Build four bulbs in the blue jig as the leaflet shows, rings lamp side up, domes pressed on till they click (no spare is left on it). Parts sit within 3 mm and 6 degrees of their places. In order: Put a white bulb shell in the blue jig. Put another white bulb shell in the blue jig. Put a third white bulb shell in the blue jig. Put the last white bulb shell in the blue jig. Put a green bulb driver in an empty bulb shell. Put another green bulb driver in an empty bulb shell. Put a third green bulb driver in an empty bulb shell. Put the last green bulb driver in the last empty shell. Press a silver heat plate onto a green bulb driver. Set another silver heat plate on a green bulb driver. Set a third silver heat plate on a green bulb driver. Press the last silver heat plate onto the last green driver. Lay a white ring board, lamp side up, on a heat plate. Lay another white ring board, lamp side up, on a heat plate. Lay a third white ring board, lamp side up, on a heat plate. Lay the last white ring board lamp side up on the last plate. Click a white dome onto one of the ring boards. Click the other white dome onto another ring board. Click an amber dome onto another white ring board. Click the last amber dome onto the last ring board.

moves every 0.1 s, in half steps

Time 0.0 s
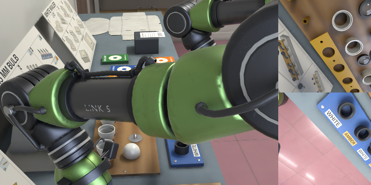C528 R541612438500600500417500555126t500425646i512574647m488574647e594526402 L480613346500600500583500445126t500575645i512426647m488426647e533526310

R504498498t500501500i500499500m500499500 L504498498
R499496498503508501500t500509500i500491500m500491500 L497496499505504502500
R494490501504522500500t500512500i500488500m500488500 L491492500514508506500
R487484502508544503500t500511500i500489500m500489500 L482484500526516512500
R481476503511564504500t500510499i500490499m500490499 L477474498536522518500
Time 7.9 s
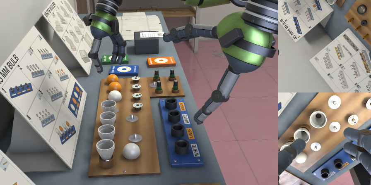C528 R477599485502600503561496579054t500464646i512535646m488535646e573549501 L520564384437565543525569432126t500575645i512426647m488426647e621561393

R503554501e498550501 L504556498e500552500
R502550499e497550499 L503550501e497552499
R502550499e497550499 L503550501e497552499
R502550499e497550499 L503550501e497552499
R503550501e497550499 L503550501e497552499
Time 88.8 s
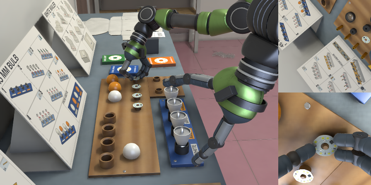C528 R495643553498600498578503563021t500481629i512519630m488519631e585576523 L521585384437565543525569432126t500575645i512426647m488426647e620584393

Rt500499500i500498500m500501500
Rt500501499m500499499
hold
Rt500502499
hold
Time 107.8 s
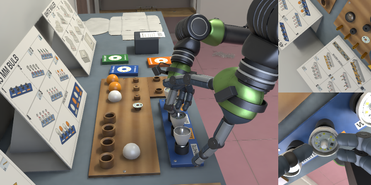C528 R526627462499600497551503586030t500476629i512523631m488523631e618584503 L521585384437565543525569432126t500575645i512426647m488426647e620584393

R470468544500508500500
R447484573500510500500
R431502595500512500500
R424516603500512500500
R425526605500512500500
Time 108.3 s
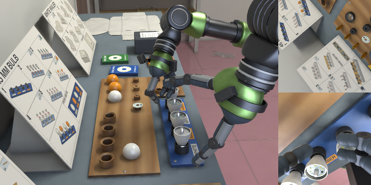C528 R515625477499600497557503582030t500476629i512523631m488523631e610584503 L521585384437565543525569432126t500575645i512426647m488426647e620584393

R426532602501510502500
R432536597501510502500
R437538588501510502500
R450536570501510502500
R464530549501508502500
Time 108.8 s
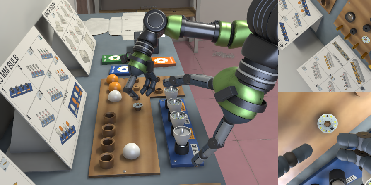C528 R499634498498600497563504577030t500476629i512523631m488523631e598582505 L521585384437565543525569432126t500575645i512426647m488426647e620584393

R481520530
hold
hold
R502498499
hold
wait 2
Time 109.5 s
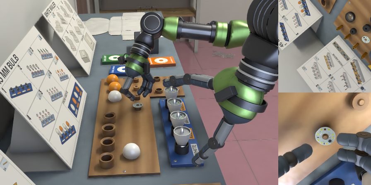C528 R497636500498600497564503576030t500476629i512523631m488523631e596581506 L521585384437565543525569432126t500575645i512426647m488426647e620584393

R502516499
R502532499502502499500i500499500
R502538499t500502499i500498499m500498499
R502532499t500500501i500499500m500499500
R502520499t500502499i500499499m500498499
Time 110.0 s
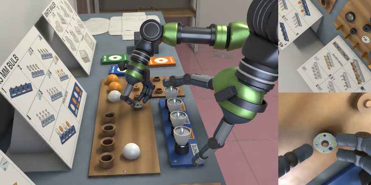C528 R497642500498600498565503576029t500476629i512522630m488522630e596581506 L521585384437565543525569432126t500575645i512426647m488426647e620584393

R502512499t500500501i500500501m500500501
hold
hold
hold
R501498502498498501500t500505500i500495500m500495500
Ri500494499
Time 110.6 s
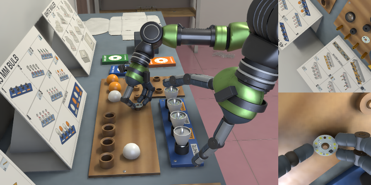C528 R497643500498600498565503576024t500479630i512520631m488520631e596581506 L521585384437565543525569432126t500575645i512426647m488426647e620584393

Rt500506499i500494499m500494499
R502500499t500501499i500499499m500499499
Rt500501499i500499499m500499499
Rt500502499i500498499m500498499
Ri500498500
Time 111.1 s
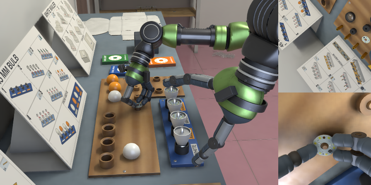C528 R497643500498600497564503576018t500482629i512517630m488518630e595581506 L521585384437565543525569432126t500575645i512426647m488426647e620584393

R502498499
R502494499
R502488499
R504474498500496500500
R506460490500494500500
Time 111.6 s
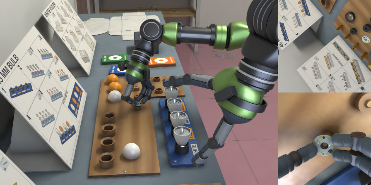C528 R497642500498600497564503577017t500482629i512517630m488517630e596581506 L520585384437565543525569432126t500575645i512426647m488426647e620584393

R519446466500492500500
R532436439500492500500
R546434417500490500500
R552438402500488500500
R555446396500488500500
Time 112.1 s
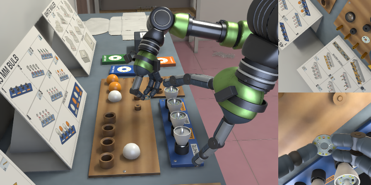C528 R505628485498600498558503582017t500482629i512517630m488517630e601582503 L521585384437565543525569432126t500575645i512426647m488426647e620584393

R556454394500488500500
R557460391499488498500
R556464389499488498500
R558468388499490498500
R559474390498490501500
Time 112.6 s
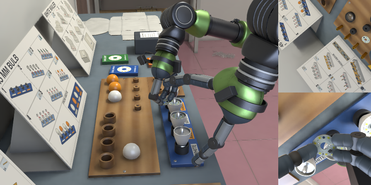C528 R517620461499600498551502586017t500482629i512517630m488517630e608583501 L521585384437565543525569432126t500575645i512426647m488426647e620584393

R557480391498490501500
R555488399497488499500
R543500420499490498500
R530510445499492498500
R516512470
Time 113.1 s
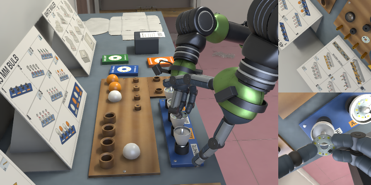C528 R527619442499600498544502590017t500482629i512517630m488517630e609583499 L521585384437565543525569432126t500575645i512426647m488426647e620584393

R509506487498498501500
hold
hold
hold
R500522504
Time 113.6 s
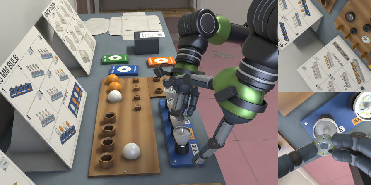C528 R527619441498600497544503590017t500482629i512517630m488517630e610583499 L521585384437565543525569432126t500575645i512426647m488426647e620584393

R500544504
R500552504
R502542504
R501526502
R503514501
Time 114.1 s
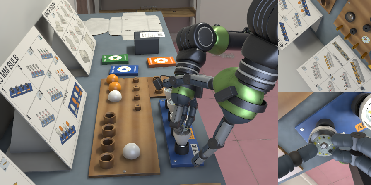C528 R527628442499600497544503590017t500482629i512517630m488517630e611584500 L521585384437565543525569432126t500575645i512426647m488426647e620584393

R503506501
hold
R501502502t500499500i500501500m500501500
Rt500497500i500503500m500503500
Rt500494500i500505500m500505500
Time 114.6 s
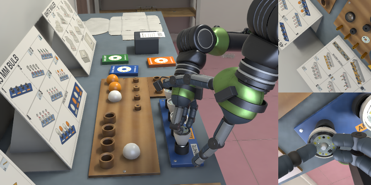C528 R527629442499600497544503590021t500481629i512518631m488518630e611584500 L521585384437565543525569432126t500575645i512426647m488426647e620584393

Ri500505500m500505500
R502498499
R502494499
R502478499
R503464501
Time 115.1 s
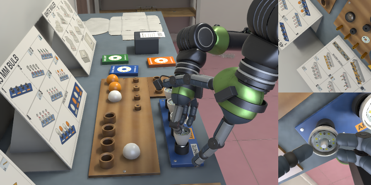C528 R527628442499600497544503590029t500476629i512523631m488523630e611584500 L521585384437565543525569432126t500575645i512426647m488426647e620584393

R501454502
R503454501
R501468502
hold
hold
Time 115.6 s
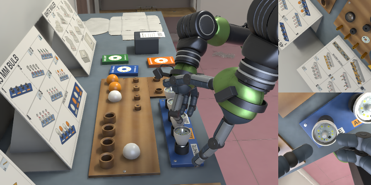C528 R527621442498600497544503590029t500476629i512523631m488523630e610583499 L521585384437565543525569432126t500575645i512426647m488426647e620584393

R503498501
hold
Rt500500501m500500501
Rt500494507i500506506m500506506
Rt500478516i500522515m500521515
Rt500460516i500540516m500539516
Rt500459509i500543509m500543509
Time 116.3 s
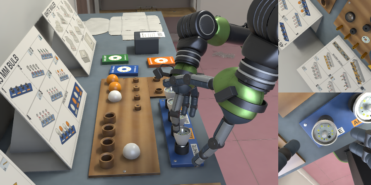C528 R527621442498600497544503590070t500456644i512543645m488543645e610583499 L521585384437565543525569432126t500575645i512426647m488426647e620584393

Rt500473503m500530502
Rt500484499i500515499m500515499
Rt500493499
hold
R498498501t500504500i500496500m500496500
R487496500502500499500t500512500i500488500m500488500
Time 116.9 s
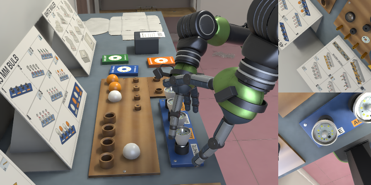C528 R527621442499600497544503590126t500426646i512573647m488573647e610583499 L521585384437565543525569432126t500575645i512426647m488426647e620584393

R468496498502502499500
R441504494504502498500t500510499i500490499m500490499
R418516492504504498500t500510499i500490499m500490499
R401526489505504497500t500511500i500489500m500489500
R394532490505504497500t500511500i500488500m500488500
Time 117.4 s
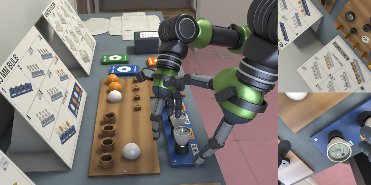C528 R516622441500600499545501589097t500442646i512557647m488556647e598581494 L521585384437565543525569432126t500575645i512426647m488426647e620584393

R402532491505504497500t500512500i500488500m500488500
R411530493504504500500t500511500i500488500m500488500
R430524495504504500500t500511500i500488500m500488500
R449518496t500502500i500498500m500498500
R472510498t500504500i500497500m500497500
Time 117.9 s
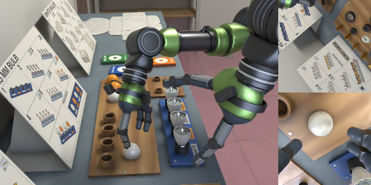C528 R495629438502600504548496588063t500459646i512539647m488539647e581575487 L521585384437565543525569432126t500575645i512426647m488426647e620584393

R488504499t500500499i500499500m500499500
R498500501t500504500i500496500m500496500
Rm500497500
R501498502500500500500t500503500i500498500
Rt500504500i500497500m500497500
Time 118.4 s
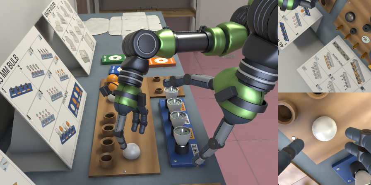C528 R493630438502600504548496588058t500462646i512537647m488537647e580574487 L521585384437565543525569432126t500575645i512426647m488426647e620584393

Rt500501500i500499500m500499500
R503500501
R501514502m500501500
R502530504
R502542504
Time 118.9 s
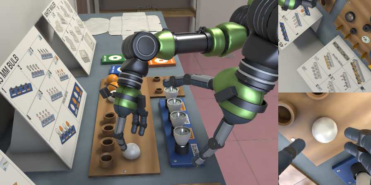C528 R493632438502600504548496588055t500463646i512536647m488536647e580574487 L521585384437565543525569432126t500575645i512426647m488426647e620584393

R502544504m500499500
R501536502t500506499i500495499m500495499
R501524502t500503500i500497500m500496500
R503512501t500505500i500495500m500495500
R503506501t500504500i500496500m500495500
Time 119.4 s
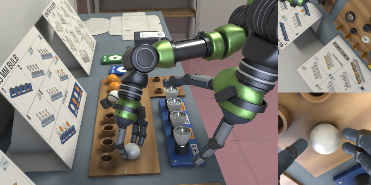C528 R493639439502600504548496588049t500467645i512533646m488532646e579574486 L521585384437565543525569432126t500575645i512426647m488426647e620584393

Rt500505500i500495500m500495500
Rt500505500i500495500m500495500
Rt500505500i500495500m500495500
R503494501t500502500i500495500m500495500
R510478502t500504499i500497499m500497499
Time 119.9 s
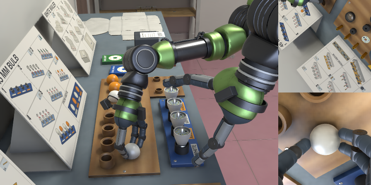C528 R493640439502600504548496588038t500472646i512527647m488527647e579574486 L521585384437565543525569432126t500575645i512426647m488426647e620584393

R521456503t500513496i500491497m500492497
R549434504500498500500t500521493i500486496m500486496
R577418506500496500500t500522492i500484495m500485495
R600414508500496500500i500483495m500484495
R609416508500496500500m500483495
